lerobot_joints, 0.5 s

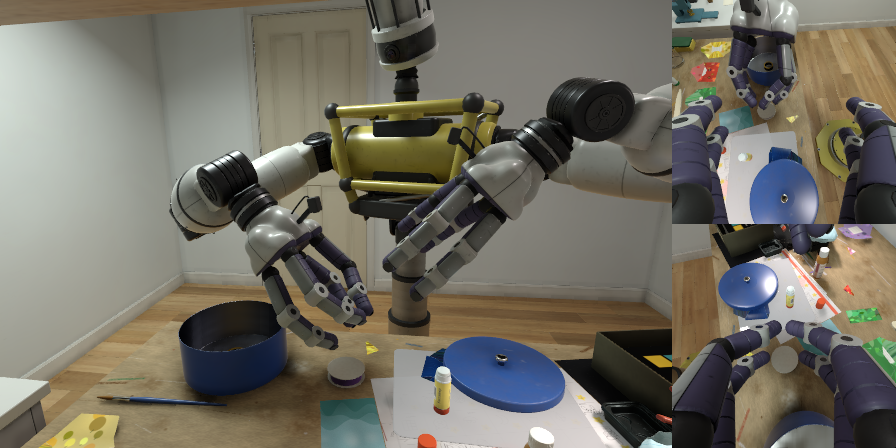R joints 69 19 -62 94 -87 71 -121, 667 143 117, -9 71 -70, 99 13 0, 5, tips 29 -16 235, 29 15 234, -29 39 234, -29 -39 235. L joints 79 70 -64 129 -72 59 -106, 570 225 226, 22 -69 -69, -95 -31 0, 202, tips 30 117 234, 29 -117 235, -29 -117 235, -29 117 235. Torso joints 508. Camera 1173 451 430, -82 -53 -24, -54 84 -2
{"right_j1.pos": 68.6, "right_j2.pos": 18.8, "right_j3.pos": -62.2, "right_j4.pos": 93.8, "right_j5.pos": -87.4, "right_j6.pos": 70.9, "right_j7.pos": -120.8, "right_grip.pos": 3, "right_thumb_x.pos": 29.5, "right_thumb_y.pos": -15.5, "right_thumb_z.pos": 234.6, "right_index_x.pos": 29.5, "right_index_y.pos": 15.2, "right_index_z.pos": 234.3, "right_middle_x.pos": -29.5, "right_middle_y.pos": 39.1, "right_middle_z.pos": 234.5, "right_ring_x.pos": -29.5, "right_ring_y.pos": -38.8, "right_ring_z.pos": 234.6, "left_j1.pos": 78.7, "left_j2.pos": 70.3, "left_j3.pos": -64.2, "left_j4.pos": 128.6, "left_j5.pos": -72.1, "left_j6.pos": 59.1, "left_j7.pos": -105.9, "left_grip.pos": 100, "left_thumb_x.pos": 29.9, "left_thumb_y.pos": 116.5, "left_thumb_z.pos": 234.3, "left_index_x.pos": 29.5, "left_index_y.pos": -116.9, "left_index_z.pos": 234.8, "left_middle_x.pos": -29.5, "left_middle_y.pos": -116.7, "left_middle_z.pos": 234.6, "left_ring_x.pos": -29.5, "left_ring_y.pos": 116.9, "left_ring_z.pos": 234.7, "t1.pos": 508.1}

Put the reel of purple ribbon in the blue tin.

{"right_j1.pos": 66.0, "right_j2.pos": 18.5, "right_j3.pos": -63.5, "right_j4.pos": 93.1, "right_j5.pos": -89.2, "right_j6.pos": 68.7, "right_j7.pos": -122.6, "right_grip.pos": 42, "right_thumb_x.pos": 29.5, "right_thumb_y.pos": -55.5, "right_thumb_z.pos": 234.8, "right_index_x.pos": 29.5, "right_index_y.pos": 55.9, "right_index_z.pos": 234.4, "right_middle_x.pos": -29.5, "right_middle_y.pos": 55.6, "right_middle_z.pos": 234.5, "right_ring_x.pos": -29.5, "right_ring_y.pos": -56.0, "right_ring_z.pos": 234.6, "left_j1.pos": 78.7, "left_j2.pos": 70.2, "left_j3.pos": -64.2, "left_j4.pos": 128.6, "left_j5.pos": -72.2, "left_j6.pos": 59.1, "left_j7.pos": -105.9, "left_grip.pos": 100, "left_thumb_x.pos": 29.9, "left_thumb_y.pos": 116.5, "left_thumb_z.pos": 234.3, "left_index_x.pos": 29.5, "left_index_y.pos": -116.7, "left_index_z.pos": 234.9, "left_middle_x.pos": -29.5, "left_middle_y.pos": -116.4, "left_middle_z.pos": 235.0, "left_ring_x.pos": -29.5, "left_ring_y.pos": 116.1, "left_ring_z.pos": 235.0, "t1.pos": 508.0}
